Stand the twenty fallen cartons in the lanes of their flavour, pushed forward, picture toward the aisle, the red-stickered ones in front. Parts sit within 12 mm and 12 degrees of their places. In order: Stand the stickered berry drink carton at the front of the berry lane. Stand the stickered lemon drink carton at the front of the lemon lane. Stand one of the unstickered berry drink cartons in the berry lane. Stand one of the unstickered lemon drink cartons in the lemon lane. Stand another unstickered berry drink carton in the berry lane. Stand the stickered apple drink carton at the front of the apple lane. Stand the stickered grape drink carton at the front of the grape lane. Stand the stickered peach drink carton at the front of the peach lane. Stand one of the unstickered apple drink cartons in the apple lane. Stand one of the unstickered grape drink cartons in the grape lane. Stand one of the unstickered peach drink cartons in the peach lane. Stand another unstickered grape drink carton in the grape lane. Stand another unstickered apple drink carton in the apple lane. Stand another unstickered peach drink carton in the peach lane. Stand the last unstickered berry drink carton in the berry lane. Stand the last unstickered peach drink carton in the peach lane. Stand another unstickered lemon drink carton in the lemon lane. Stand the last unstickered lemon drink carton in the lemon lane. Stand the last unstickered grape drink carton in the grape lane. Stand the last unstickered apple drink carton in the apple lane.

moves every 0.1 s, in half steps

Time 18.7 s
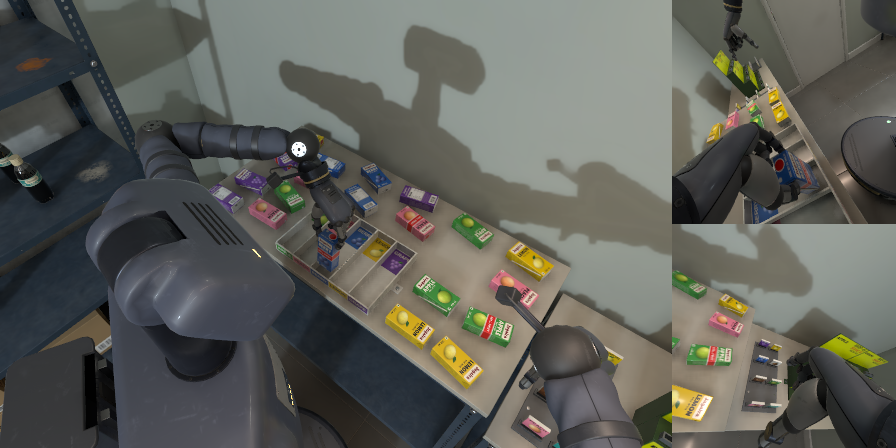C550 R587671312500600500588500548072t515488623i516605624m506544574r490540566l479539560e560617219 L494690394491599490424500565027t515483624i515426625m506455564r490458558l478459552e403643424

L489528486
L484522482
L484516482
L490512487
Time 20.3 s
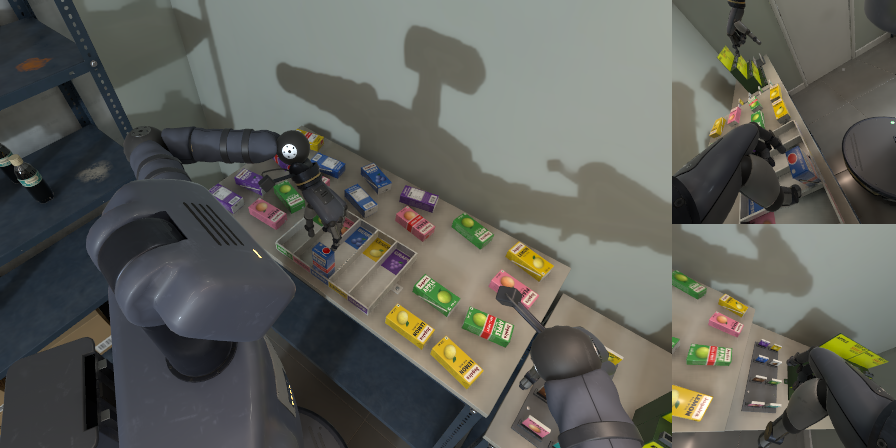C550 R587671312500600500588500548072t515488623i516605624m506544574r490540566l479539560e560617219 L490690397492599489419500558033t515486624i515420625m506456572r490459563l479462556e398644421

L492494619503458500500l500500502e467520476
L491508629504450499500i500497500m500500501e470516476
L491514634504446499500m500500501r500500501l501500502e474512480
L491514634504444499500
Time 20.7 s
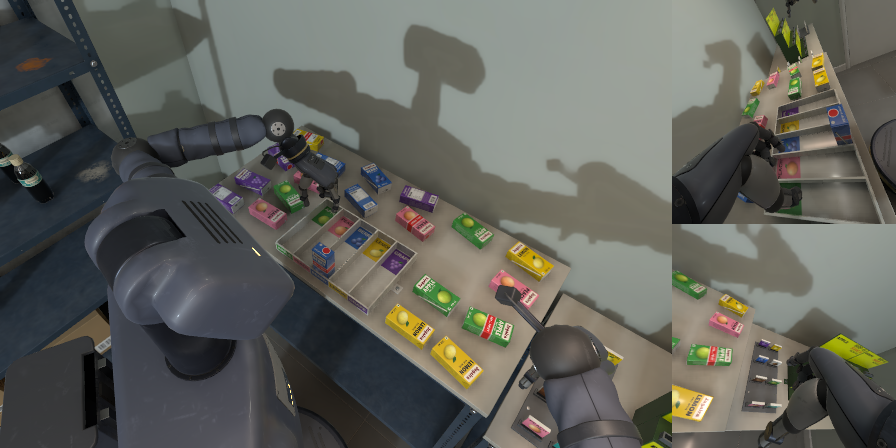C550 R587671312500600500588500548072t515488623i516605624m506544574r490540566l479539560e560617219 L488691425497599489403500524037t515489624i515417625m506456574r490460565l479462558e392648416

L493514633506440500500
L493514633508438500500l500499501
L493516633508438500500e511496508
L494518634507438501500e516496513
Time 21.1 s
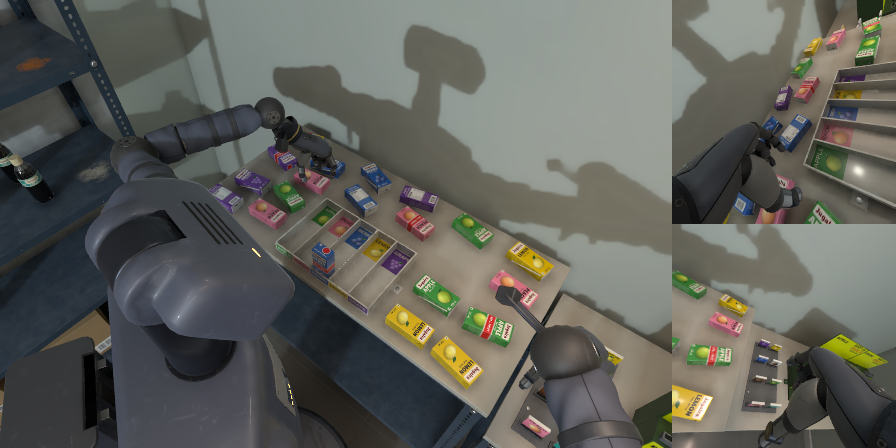C550 R587670312500600500588500548072t515488623i516605624m506544574r490540566l479539560e560617219 L486694455501600493402500478037t515489624i515417625m506456574r490460566l479461560e391647416

L495518633507438501500e527488521
L495520633507438501500e536482527
L495522633506440503500e546480531
L495524633506442503500e557476536
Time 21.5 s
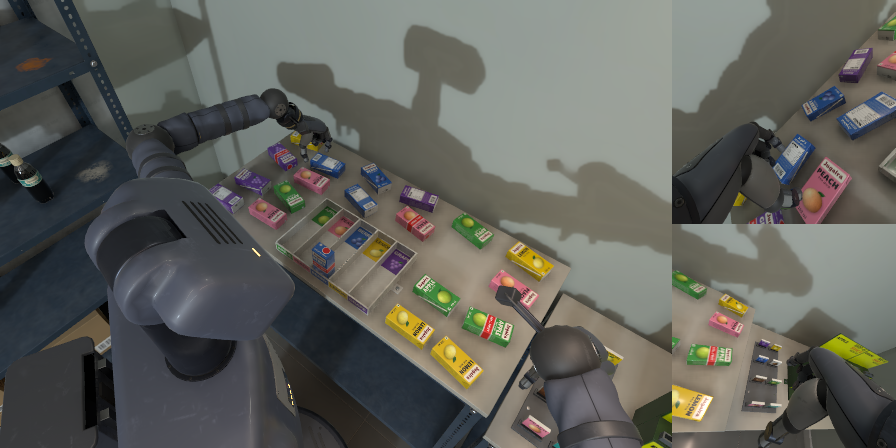C550 R587671312500600500588500548072t515488623i516605624m506544574r490540566l479539560e560617219 L484699484502600496422499437037t515489624i515417625m506456574r490460566l479461560e399644422

L497528632506444503500e571476536
L498534627506448503500
L498538616506456503500
L498544596504466504500
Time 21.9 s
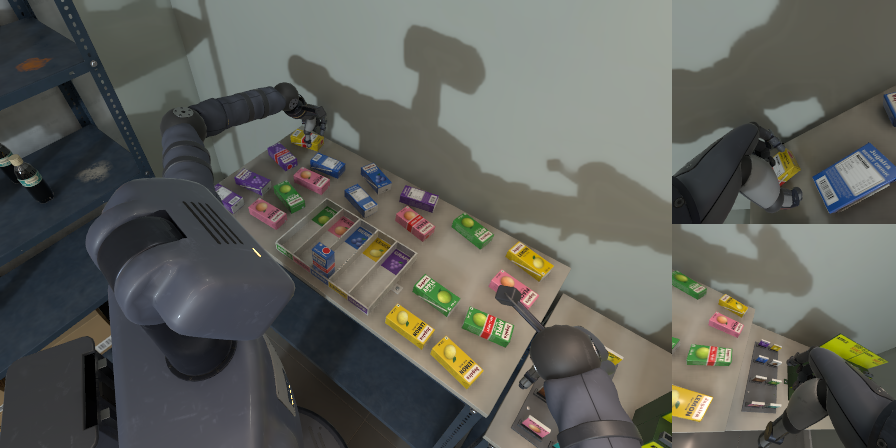C550 R587671313500600500588500548072t515488623i516605624m506544574r490540566l479539560e560617219 L482705507501600499447499415037t515489624i515417625m506456574r490460566l479461560e416639430

L501540562503480503500
L502532530
L501518510
hold
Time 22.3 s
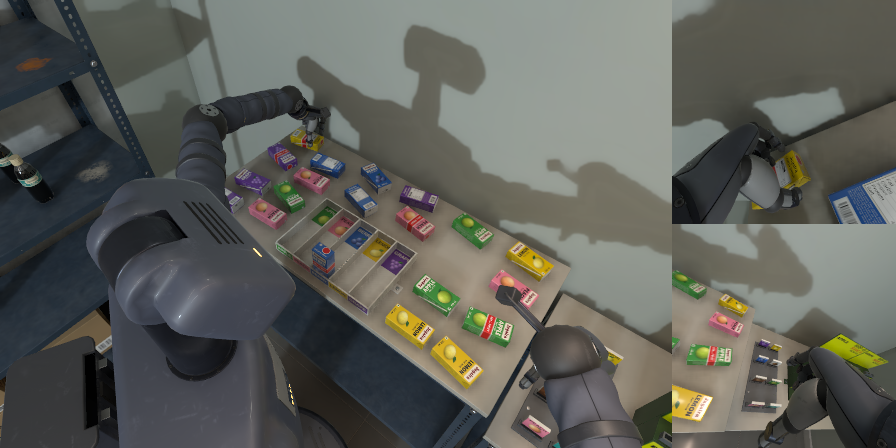C550 R587671313500600500588500548072t515488623i516605624m506544574r490540566l479539560e560617219 L482712516500600499455499411037t515489624i515417625m506456574r490460566l479461560e427639433

hold
hold
hold
hold
L501510499
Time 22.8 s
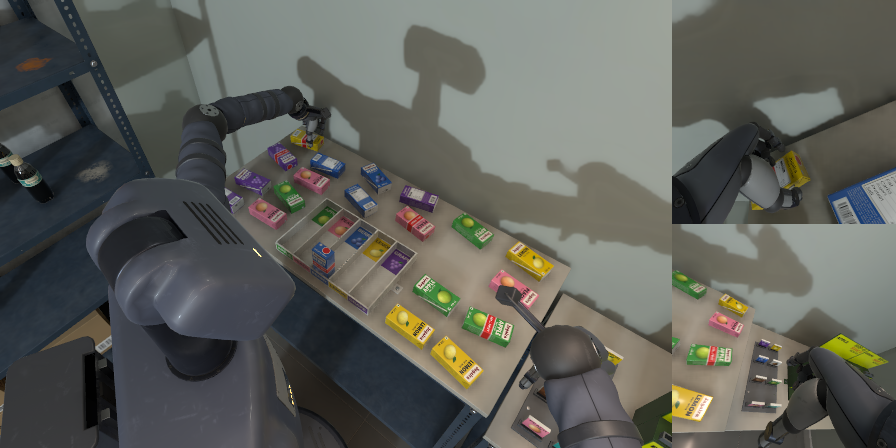C550 R587671312500600500588500548072t515488623i516605624m506544574r490540566l479539560e560617219 L482712516500600500454500411037t515489624i515417625m506456574r490460566l479461560e427639433

L504520499t500496500i500504500
L504524499t500495500i500505500
L501524499
L500516500t500496500i500505500
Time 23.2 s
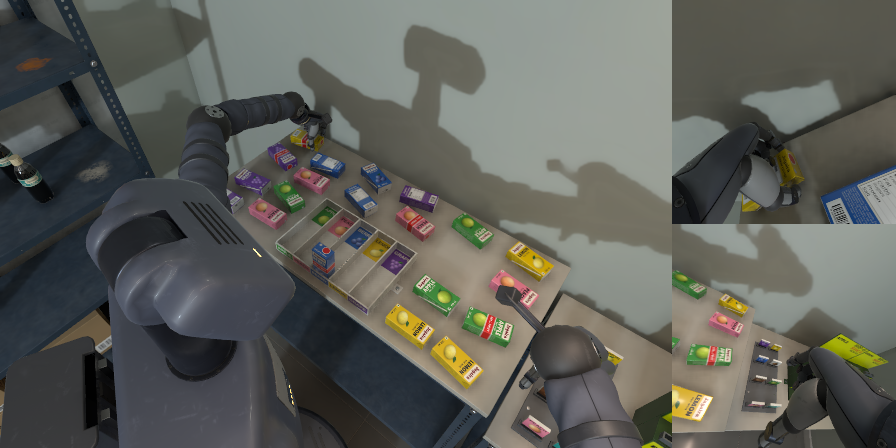C550 R587671312500600500588500548072t515488623i516605624m506544574r490540566l479539560e560617219 L483716516500600500454500411032t515486624i515421625m506456574r490460566l479461560e429640433

Lt500496500i500505500
L500500500i500505500
Lt500501500i500501500
Lt500496499i500505499m500500499r500500499l500500499
Lt501493499i501507499m500500497r500500497l501500497
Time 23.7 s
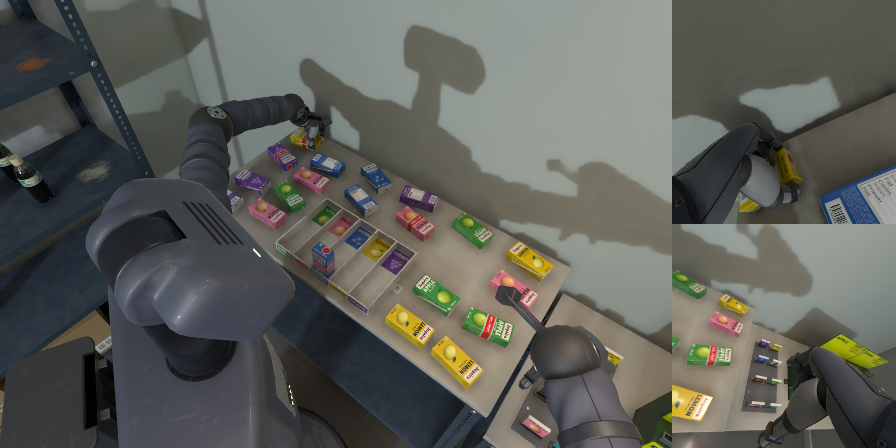C550 R587671312500600500588500548072t515488623i516605624m506544574r490540566l479539560e560617219 L483718516500600500454500411028t515484624i515425625m506456574r490459565l478461559e430641433

L500496500
L500478500t501492499i501507499m500500497r500500497
L499454499t500492499m500500497r500500497l500500498
L500430497m500500497l500500498
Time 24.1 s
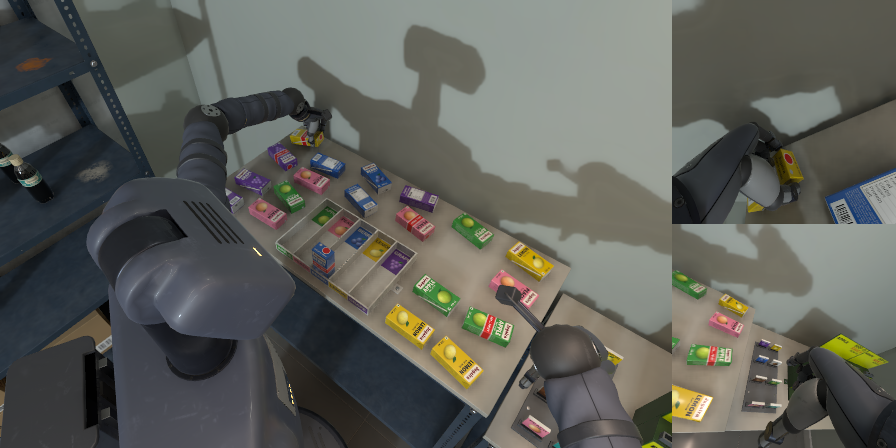C550 R587671313500600500588500548072t515488623i516605624m506544574r490540566l479539560e560617219 L483713516500600500454500411027t515483624i515425625m506456570r490460562l479461556e428640433

L500412497500500497500m500500497r500500497l500500498
L501396493500504497500m500500497r500499497l501499498
L503390480499512499500
L511416443497526497500m500500497l500499498
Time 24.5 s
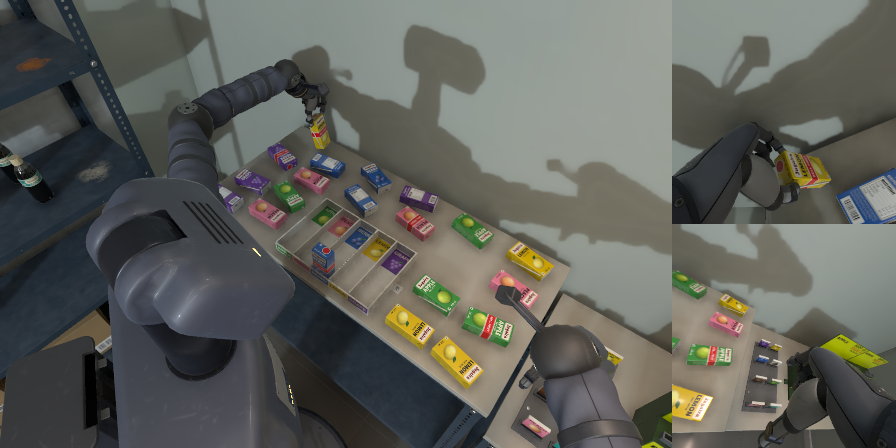C550 R587671313500600500588500548072t515488623i516605624m506544574r490540566l479539560e560617219 L483692514501600500451500413027t515483624i515425625m506456567r490459559l479460554e420637431

L520448405497538497500
L523474382497544497500m500499498r500499499l500499499
Re500498500 L526486377497548497500e445526476
L527496375496552499500e455526478
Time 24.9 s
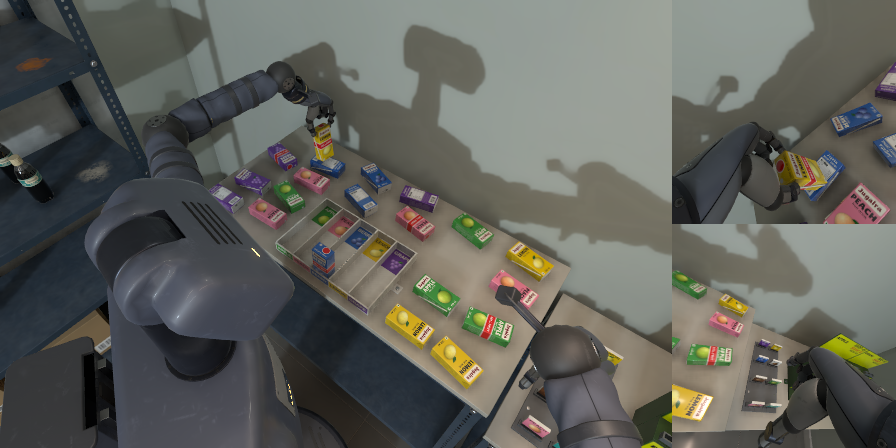C550 R587670312500600500588500548072t515488623i516605624m506544574r490540566l479539560e560617219 L489684488503600498423501436027t515483624i515425625m506455564r490458558l479459552e407641426

L530500375494554497500e467524482
L527502375494554500500
L529500374496554499500
L527502372494556497500
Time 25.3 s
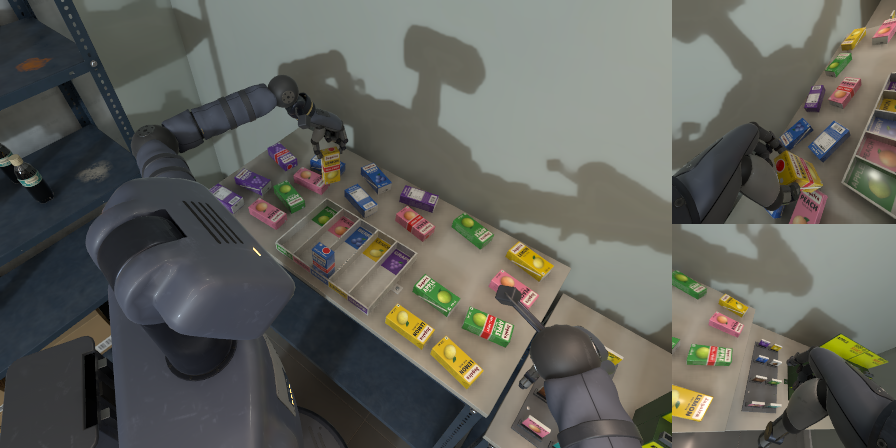C550 R587671313500600500588500548072t515488623i516605624m506544574r490540566l479539560e560617219 L495684461502600495404500471027t515483624i515425625m506455564r490458558l479459552e401645423

L526504374493556499500
L527504375494556500500
L530504375494554500500e514496508
L529504374493554501500e526494514
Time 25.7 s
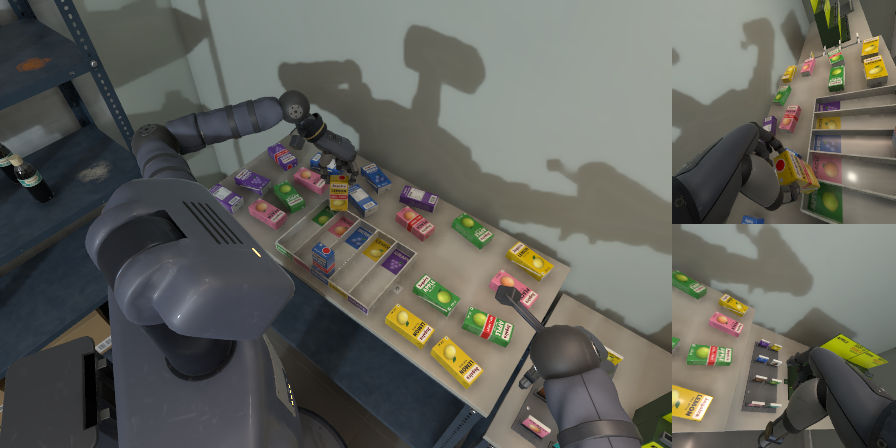C550 R587671313500600500588500548072t515488623i516605624m506544574r490540566l479539560e560617219 L500685438500600492400500507027t515483624i515425625m506455564r490458558l479459552e401644423

L529502374494554503500e533488518
L529502374496550501500
L529502374494548500500t502493499i500507499
L527504378493546501500
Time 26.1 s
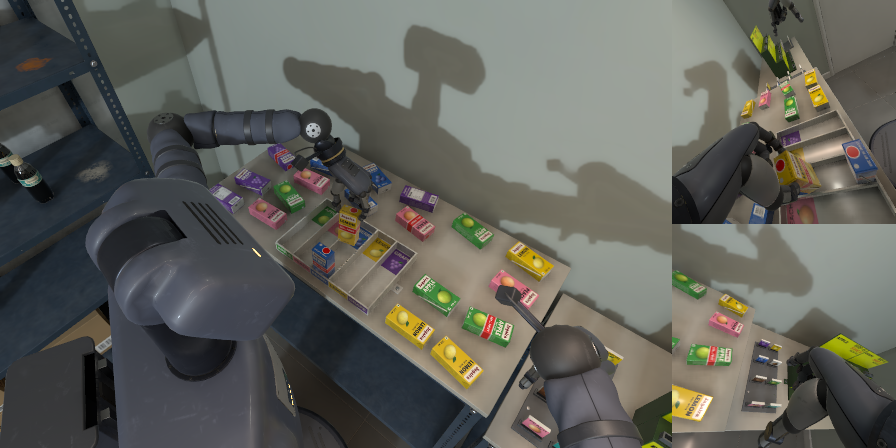C550 R587671312500600500588500548072t515488623i516605624m506544574r490540566l479539560e560617219 L507685407495599491412500548027t515483624i515425625m506455564r490458558l479459552e409641427

L523504385494540503500
L508502401496530501500
L492500419497518500500
L480502444497508500500
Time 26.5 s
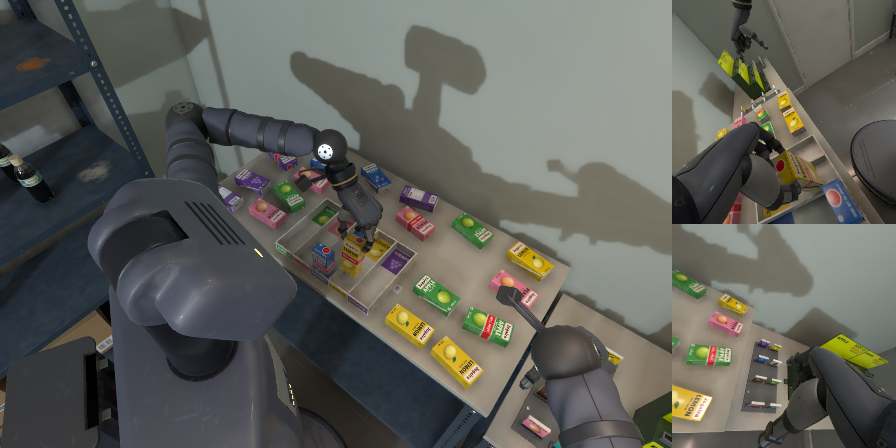C550 R587671312500600500588500548072t515488623i516605624m506544574r490540566l479539560e560617219 L509686389491599490423500564027t516483624i515425625m506455564r490458558l479459552e419636431

L476504462
L484504482t499493499
L494502494
L500500500
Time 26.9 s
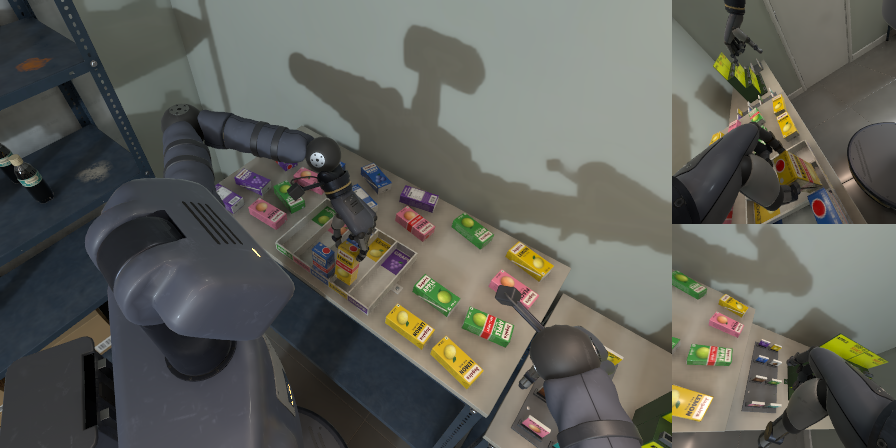C550 R587671313500600500588500548072t515488623i516605624m506544574r490540566l479539560e560617219 L505687384491599490423500564027t515483624i515425625m506455564r490458558l479459552e417637430

hold
hold
L499504499
L497512497
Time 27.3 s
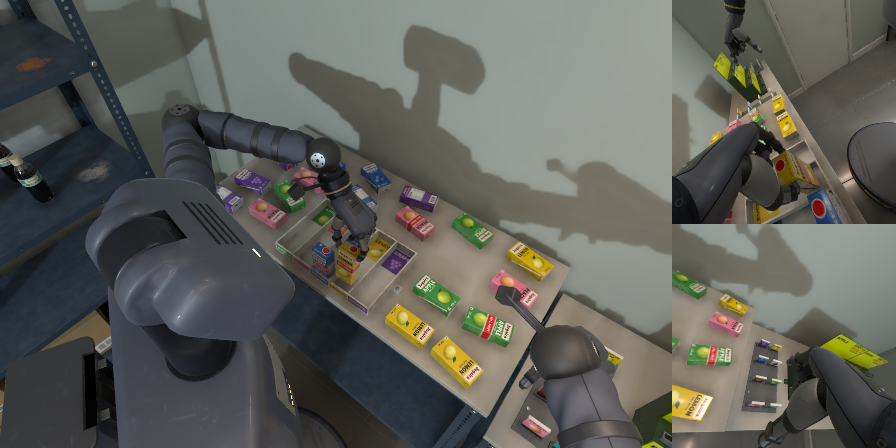C550 R587671312500600500588500548072t515488623i516605624m506544574r490540566l479539560e560617219 L505687384491599489423500564027t515483624i515425625m506455564r490458558l479459552e417637430

L493520493
L489524486
L484520482
L484514482
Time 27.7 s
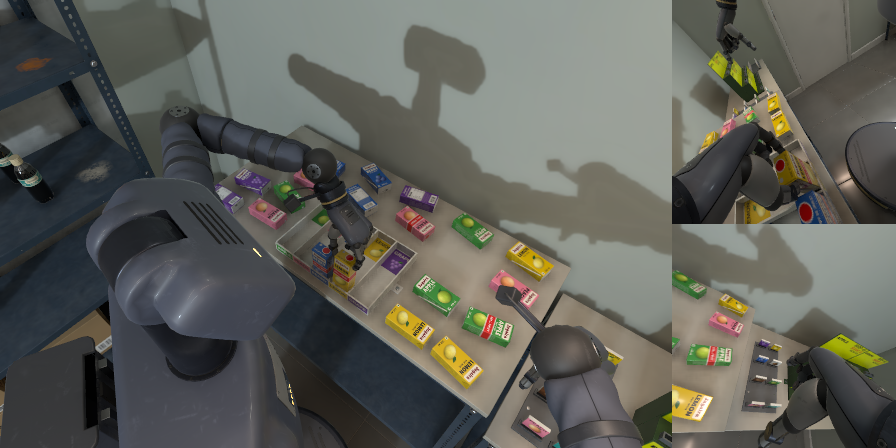C550 R587671312500600500588500548072t515488623i516605624m506544574r490540566l479539560e560617219 L503692381491599489423500564027t515483624i515425625m506455564r490458558l479459552e416638430

L487512487
L493514493t500495500i501506500
L499514499t500498500i500502500
L500510500t500501500i500499500
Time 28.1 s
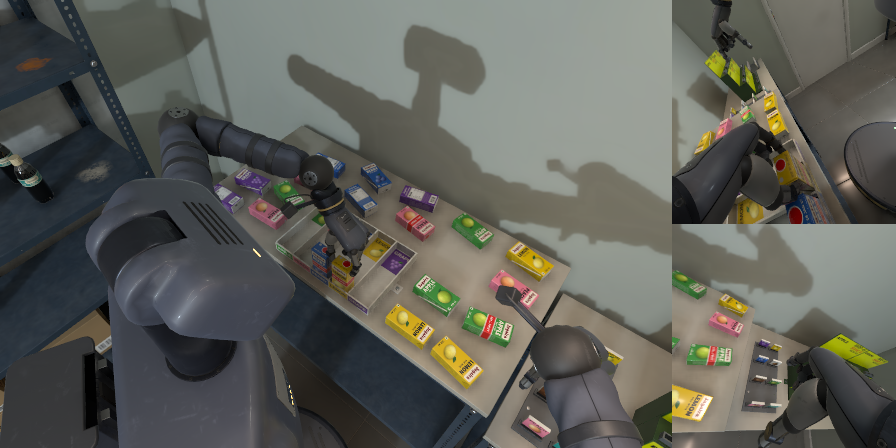C550 R587671312500600500588500548072t515488623i516605624m506544574r490540566l479539560e560617219 L502696380491599489423500564028t514483624i515425626m506455564r490458558l479459552e415639429

L500504500t500502500i500498500
Lt500504500i500497500
hold
L500500500
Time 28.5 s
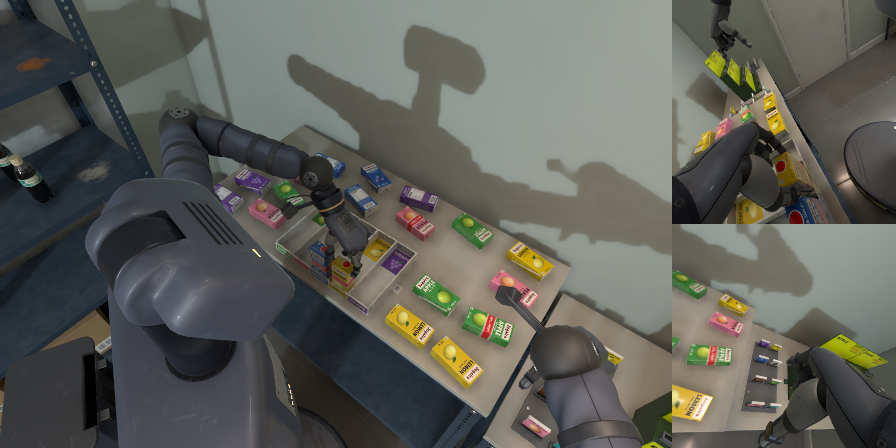C550 R587671312500600500588500548072t515488623i516605624m506544574r490540566l479539560e560617219 L502696380491599489423500564032t514486624i515422626m506455564r490458558l479459552e415639429

Lt501502500
L500486503
L500464508
L507460535503494500500
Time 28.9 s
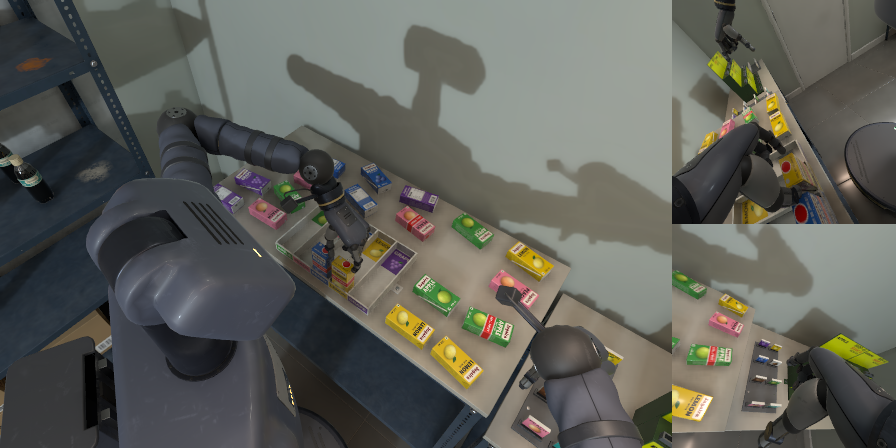C550 R587671312500600500588500548072t515488623i516605624m506544574r490540566l479539560e560617219 L502691381491599490423500564034t515487624i514421626m506455564r490458558l479459552e415639429

L516478569506484497500t500499500i500499500m500500502r500500501l500501501
L522496597508474494500t500502500i500496500m500501505r500501504l500500503
L524508616513464493500m500500506l500500503
L525514620515458493500m500500506r500500504l500501503e477514489
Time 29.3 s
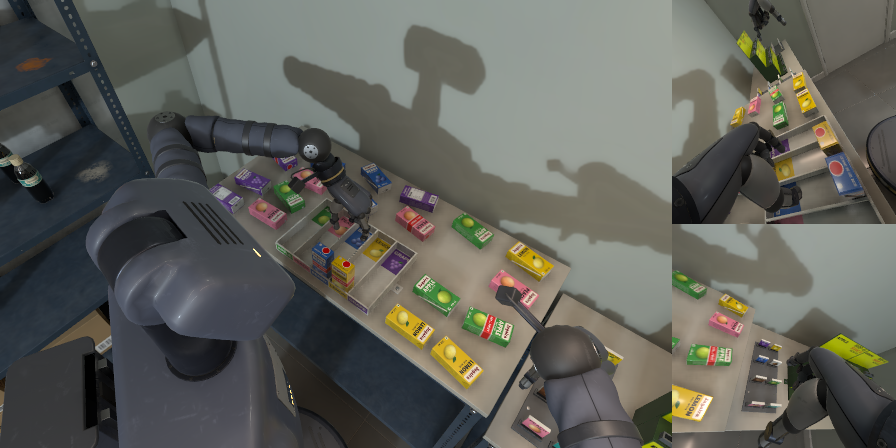C550 R587671313500600500588500548072t515488623i516605624m506544574r490540566l479539560e560617219 L507691404497600496411499545036t515489624i514418626m506456569r490459561l478459555e410640427

L526516619517456491500m500501505r500500503l500501502e487512490
L528516620518454493500m500501504e496504499
L529518621521454496500r500500502l500500502
L529522619523452497500r500500502
